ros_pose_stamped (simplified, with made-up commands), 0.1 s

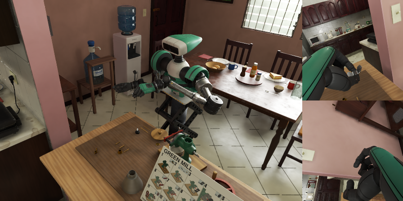R 501 -208 222, 97 24 11, 26 -89 -36, 19, tips 17 23 106, 17 70 107, 6 44 74, -10 40 66, -22 39 59. L 518 107 314, 45 -42 -79, -87 -1 -49, 0, tips 16 -38 124, 16 -57 126, 6 -45 63, -10 -43 56, -22 -41 51. Base. Camera 1194 1127 1026, -53 -67 -52, -80 60 4
right_pose: {position: {x: 0.5015, y: -0.2078, z: 0.2222}, orientation: {x: -0.667, y: 0.044, z: -0.709, w: 0.225}}
right_gripper: {position: 0.0186}
right_thumb: {thumb_x: 0.0169, thumb_y: 0.0234, thumb_z: 0.1064}
right_index: {index_x: 0.0170, index_y: 0.0703, index_z: 0.1075}
right_middle: {middle_x: 0.0060, middle_y: 0.0438, middle_z: 0.0742}
right_ring: {ring_x: -0.0097, ring_y: 0.0400, ring_z: 0.0656}
right_little: {little_x: -0.0217, little_y: 0.0389, little_z: 0.0592}
left_pose: {position: {x: 0.5180, y: 0.1073, z: 0.3145}, orientation: {x: -0.632, y: 0.704, z: -0.324, w: 0.030}}
left_gripper: {position: 0.0000}
left_thumb: {thumb_x: 0.0159, thumb_y: -0.0381, thumb_z: 0.1242}
left_index: {index_x: 0.0157, index_y: -0.0574, index_z: 0.1262}
left_middle: {middle_x: 0.0064, middle_y: -0.0449, middle_z: 0.0626}
left_ring: {ring_x: -0.0097, ring_y: -0.0431, ring_z: 0.0556}
left_little: {little_x: -0.0218, little_y: -0.0414, little_z: 0.0512}
base: {forward: 0.0000, left: 0.0000, turn_left: 0.000}

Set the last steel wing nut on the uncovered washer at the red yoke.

right_pose: {position: {x: 0.5011, y: -0.2094, z: 0.2219}, orientation: {x: -0.667, y: 0.045, z: -0.709, w: 0.225}}
right_thumb: {thumb_x: 0.0169, thumb_y: 0.0230, thumb_z: 0.1069}
right_middle: {middle_x: 0.0060, middle_y: 0.0438, middle_z: 0.0743}
right_little: {little_x: -0.0214, little_y: 0.0390, little_z: 0.0589}
left_pose: {position: {x: 0.5175, y: 0.1056, z: 0.3147}, orientation: {x: -0.631, y: 0.704, z: -0.324, w: 0.030}}
left_thumb: {thumb_x: 0.0177, thumb_y: -0.0513, thumb_z: 0.1200}
left_index: {index_x: 0.0179, index_y: -0.0437, index_z: 0.1213}
left_middle: {middle_x: 0.0063, middle_y: -0.0444, middle_z: 0.0627}
left_ring: {ring_x: -0.0098, ring_y: -0.0425, ring_z: 0.0558}
left_little: {little_x: -0.0213, little_y: -0.0409, little_z: 0.0517}
base: {forward: 0.0001, left: 0.0191, turn_left: 0.080}
